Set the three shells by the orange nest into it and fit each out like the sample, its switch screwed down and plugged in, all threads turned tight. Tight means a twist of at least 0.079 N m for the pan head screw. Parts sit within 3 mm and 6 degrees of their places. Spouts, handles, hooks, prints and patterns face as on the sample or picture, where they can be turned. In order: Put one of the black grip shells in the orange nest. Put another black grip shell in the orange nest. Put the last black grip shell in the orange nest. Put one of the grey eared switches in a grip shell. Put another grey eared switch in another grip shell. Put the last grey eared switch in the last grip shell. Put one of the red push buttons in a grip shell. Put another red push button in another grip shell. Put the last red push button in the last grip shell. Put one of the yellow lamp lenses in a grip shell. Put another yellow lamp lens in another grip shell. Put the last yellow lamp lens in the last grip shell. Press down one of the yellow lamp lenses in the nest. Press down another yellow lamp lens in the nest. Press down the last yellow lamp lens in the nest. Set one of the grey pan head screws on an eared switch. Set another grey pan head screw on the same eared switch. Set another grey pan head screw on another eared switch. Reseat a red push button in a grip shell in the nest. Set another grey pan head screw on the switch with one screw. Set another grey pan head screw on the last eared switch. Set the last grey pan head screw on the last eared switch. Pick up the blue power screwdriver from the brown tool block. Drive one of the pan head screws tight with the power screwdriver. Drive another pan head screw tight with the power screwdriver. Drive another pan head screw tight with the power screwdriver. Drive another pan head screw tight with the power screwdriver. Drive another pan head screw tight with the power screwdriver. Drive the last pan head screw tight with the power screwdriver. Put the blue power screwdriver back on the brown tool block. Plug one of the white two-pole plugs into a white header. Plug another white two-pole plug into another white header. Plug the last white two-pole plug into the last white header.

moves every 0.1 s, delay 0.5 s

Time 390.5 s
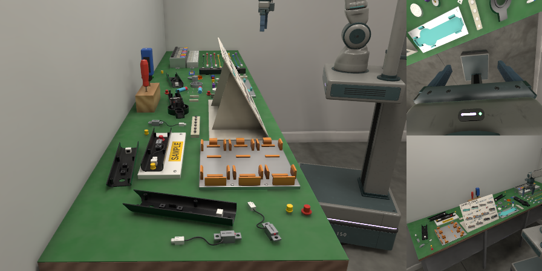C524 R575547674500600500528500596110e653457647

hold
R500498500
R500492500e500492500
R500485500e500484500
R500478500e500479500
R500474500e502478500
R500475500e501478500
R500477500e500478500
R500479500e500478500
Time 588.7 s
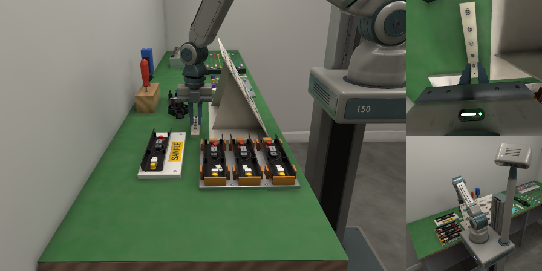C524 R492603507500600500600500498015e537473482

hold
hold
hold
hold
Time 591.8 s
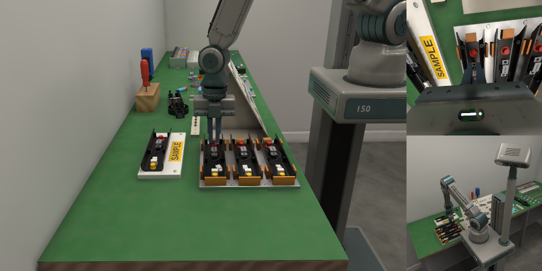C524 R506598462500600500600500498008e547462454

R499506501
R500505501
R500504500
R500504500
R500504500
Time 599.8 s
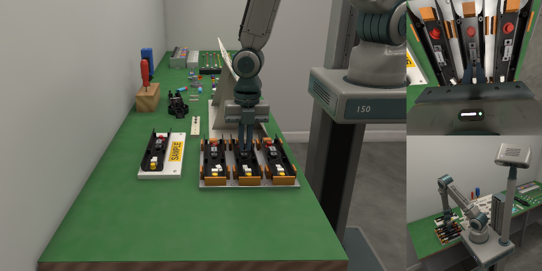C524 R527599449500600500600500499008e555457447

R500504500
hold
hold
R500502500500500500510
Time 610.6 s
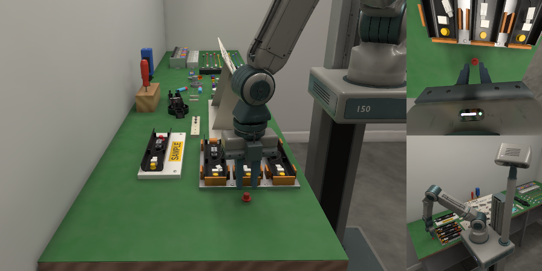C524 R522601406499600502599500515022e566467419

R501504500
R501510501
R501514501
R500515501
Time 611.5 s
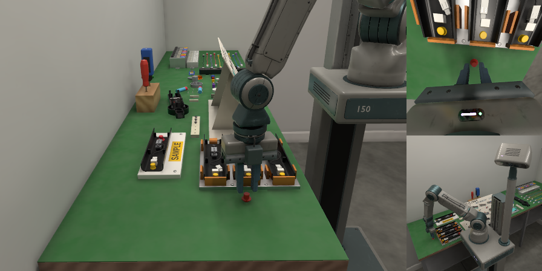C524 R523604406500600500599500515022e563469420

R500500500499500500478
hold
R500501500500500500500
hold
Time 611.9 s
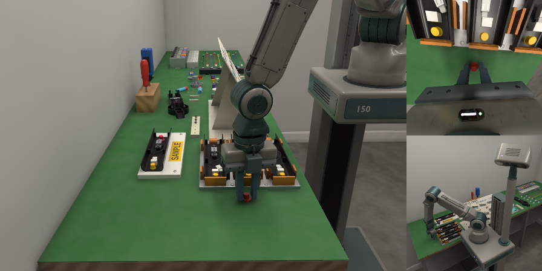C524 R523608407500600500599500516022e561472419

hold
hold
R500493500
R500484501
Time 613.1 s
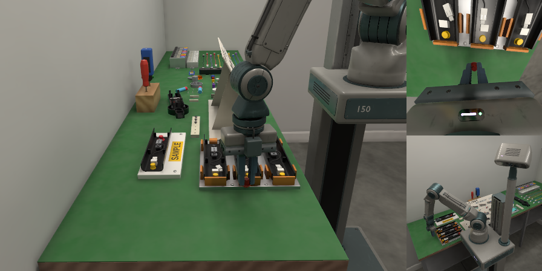C524 R522598409500600500599500516012e564465423

R484500556500504500500e481498533
R484500557500505500500
R483500556500505500500
R484500554500505500500
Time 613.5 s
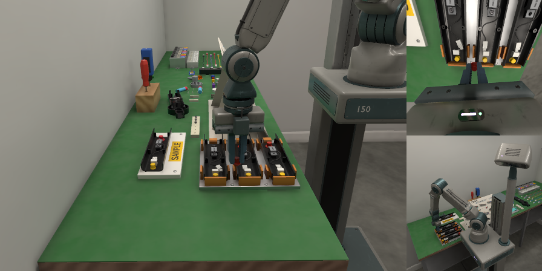C524 R517594426500600500599500510012e561459432

R487505546501504500500
R490510535501503500500
R494513519
R498512506
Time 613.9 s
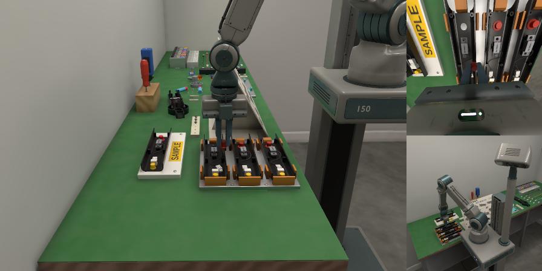C524 R511594450500600500600500504012e554458447

R500508500500500500500
hold
hold
hold
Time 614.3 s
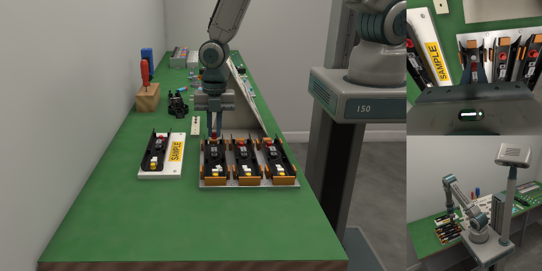C524 R506597467500600500600500498012e548460458

R501505500
R501509500
R501511500
R500510500
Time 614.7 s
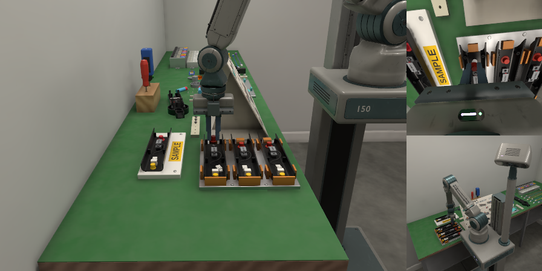C524 R506599468500600500600500498012e545463460

R501509500
R500508500
hold
hold
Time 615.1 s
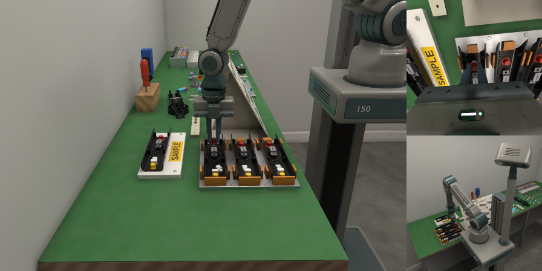C524 R506602468500600500600500498012e544464460

R500501500500500500510
R500501500500500500505
hold
hold
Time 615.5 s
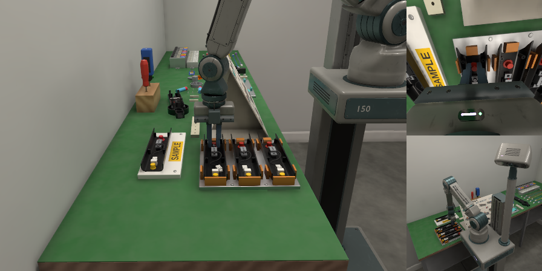C524 R506605468500600500600500498012e542467460

hold
R500498500
R500494500
R500489500
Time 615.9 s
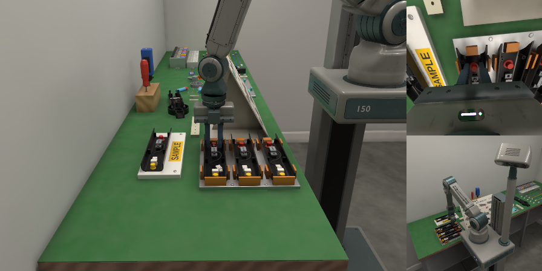C524 R506605468500600500600500498021e542467460

R498484500
R491482504
R482482510
R471488520
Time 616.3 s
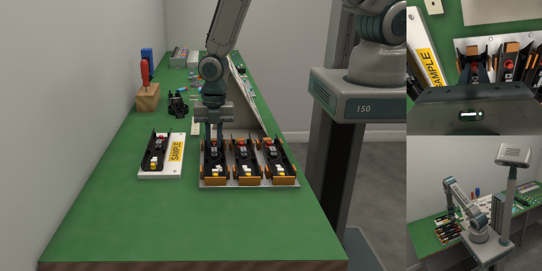C524 R506605468500600500600500498017e542467460

R466495529
R473500540
R484500549e490507534
R494500554
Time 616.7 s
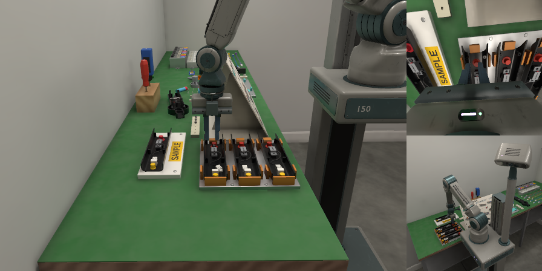C524 R504598469500600500600500498017e545463460

R499500557
R501500557
R501500556
R500503551
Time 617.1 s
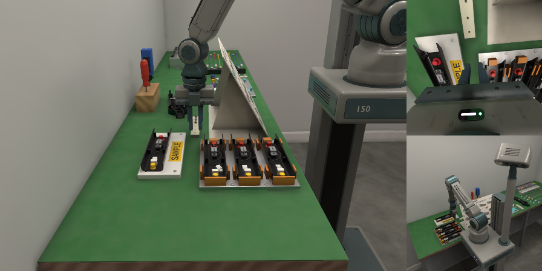C524 R492596483501600500600499498017e542466466

R501507542
R500510525
R500512509
R500508500
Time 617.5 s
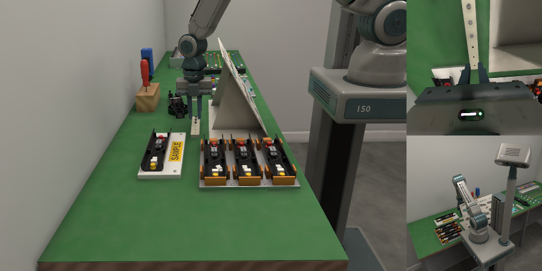C524 R492596506500600500600500498017e540468481

R500503499
hold
hold
R500507499
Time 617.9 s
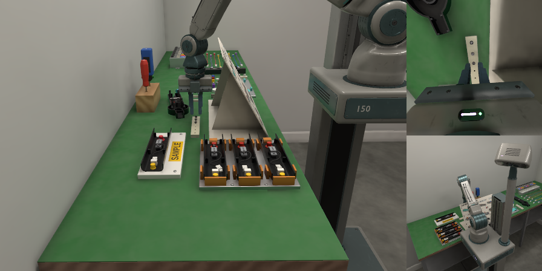C524 R493599521500600500600500498017e539471492

R499513499
R499515499
R499512500500500501500
R500507500
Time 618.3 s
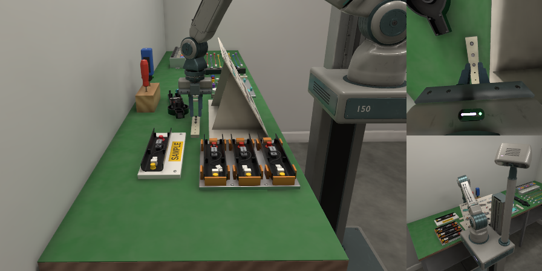C524 R492601521500600500600500498017e538473493

hold
hold
R500500500500499500483
hold
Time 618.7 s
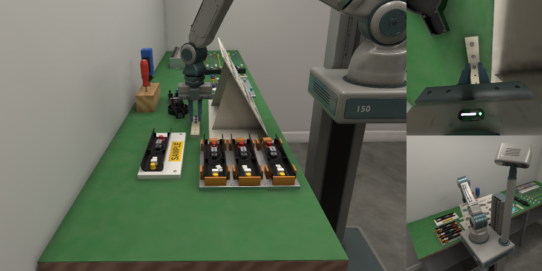C524 R492606521500600500600500498017e536476493

hold
hold
hold
hold
R500492500
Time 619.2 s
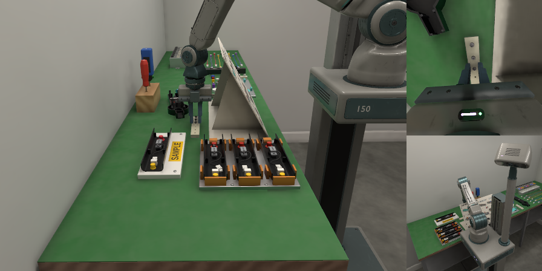C524 R492607521500600500600500499008e536477494

R500483499
R500476496
R500475490
R497479480
R496484470
R495491459e503492476
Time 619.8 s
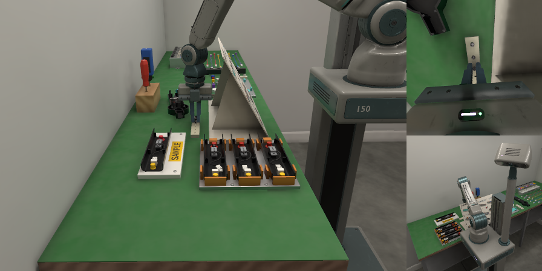C524 R492605521500600500600500499008e536476494

R494496451
R496499448
R500500449
R507500454
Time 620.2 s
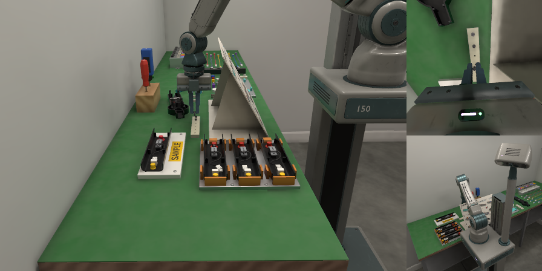C524 R491596515500600500600500499008e540469489

R514500458499501500500
R521499462
R528500466
R536500470
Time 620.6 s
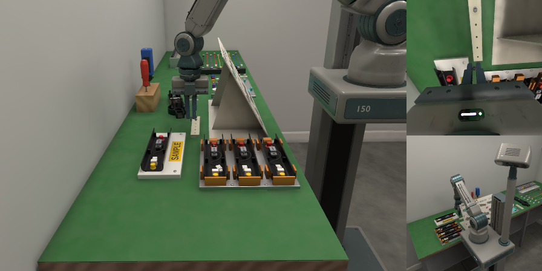C524 R489594495500600500600500499008e540467477

R542500474
R547499478
R550500481
R547503484
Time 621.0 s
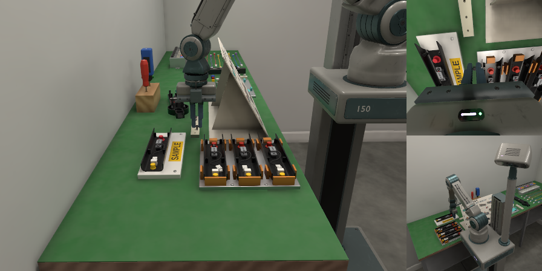C524 R495594478500600500600500498008e543464466

R539506486
R523510492500500499500
R509512497
R501509500
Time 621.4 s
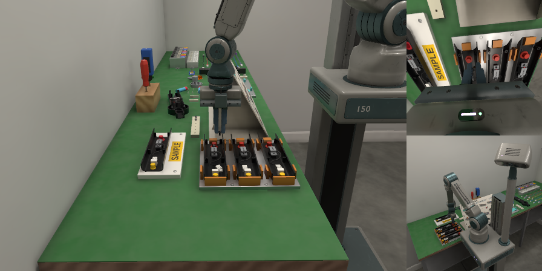C524 R513594467499600500600501498008e550457460

hold
hold
hold
R499502500
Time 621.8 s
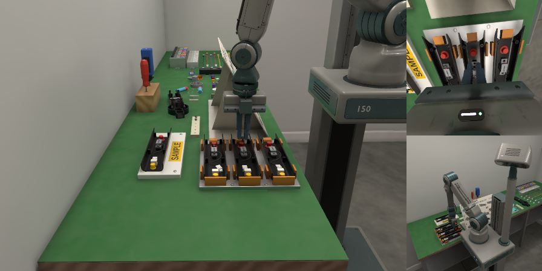C524 R527597462500600500600500498008e553454458

R499505499
R500506499
R500505500
R500504501
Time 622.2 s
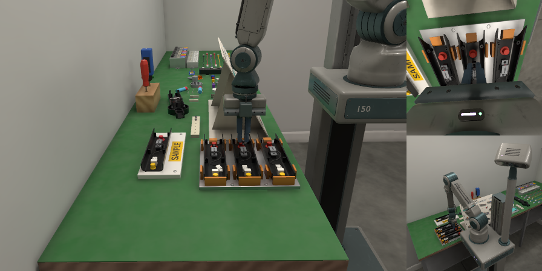C524 R527598462500600500600500498008e551456459

R500504500
R500504500
R500504500
hold
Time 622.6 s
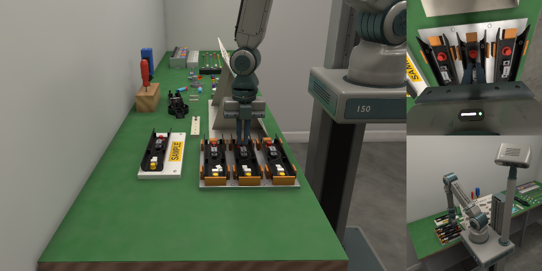C524 R527600462500600500600500498008e550457459

hold
R500501500500500500510
R500501500500500500507
hold
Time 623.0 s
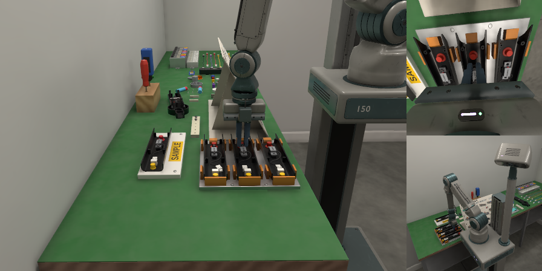C524 R526602462500600500600500498008e549458459

hold
hold
R500494500
R499488500
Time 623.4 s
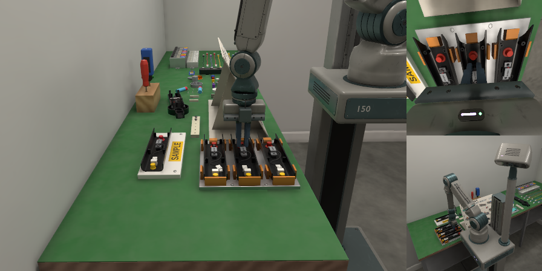C524 R526602462500600500600500498016e549459460

R490484500
R479484500
R465489499e500502494
R456494500e493510495
R451496501e489515495
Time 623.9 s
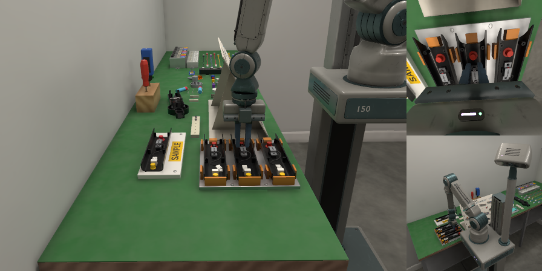C524 R526602462500600500600500498015e549458459

R450496500e487517495
R451496500e486518497
R453497500e486519498
R459497500e487518499
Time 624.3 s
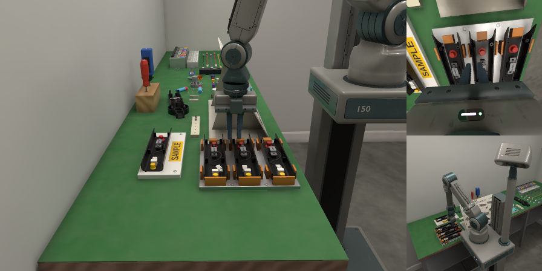C524 R518596462500600499600500498015e552456457

R466497500e489515500
R477498500e492511500
R486499500e495507500
R493499499e498503500
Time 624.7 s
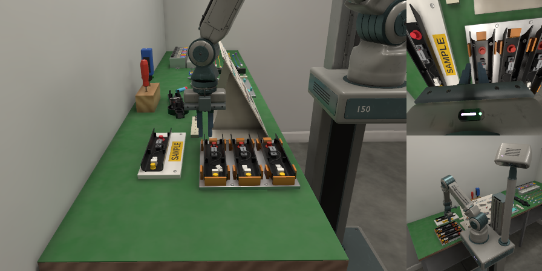C524 R498594462500600500600500498015e546463455

Re500501500
hold
hold
hold
